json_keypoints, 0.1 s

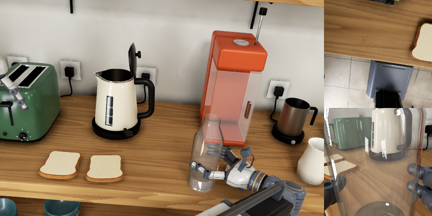R 586 -354 101, 60 80 -5, 80 -61 0, 73, tips 0 -47 146, 12 42 147, -12 43 147. L 603 231 208, 0 0 -100, 11 -99 0, 126, tips 0 75 145, 12 -74 147, -12 -74 147. Camera -125 -208 651, 87 -2 -49, 3 -100 8
{"right": {"points": [513.6, -449.5, 106.7, 549.3, -326.0, 101.1, 623.0, -382.0, 101.1], "thumb": [0.0, -47.2, 145.7], "index": [11.5, 42.4, 146.8], "middle": [-11.5, 42.6, 146.8]}, "left": {"points": [603.5, 230.6, 327.7, 611.0, 158.2, 207.6, 595.1, 303.4, 207.8], "thumb": [0.0, 75.1, 145.4], "index": [11.5, -74.1, 146.5], "middle": [-11.5, -74.1, 146.5]}}

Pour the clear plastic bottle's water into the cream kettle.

{"right": {"points": [513.5, -449.6, 107.3, 555.5, -330.9, 101.7, 616.7, -377.5, 101.7], "thumb": [0.0, -10.2, 136.7], "index": [11.5, 10.4, 139.8], "middle": [-11.5, 10.6, 139.8]}, "left": {"points": [603.4, 230.5, 327.8, 610.8, 158.0, 207.8, 594.9, 303.2, 207.9]}}
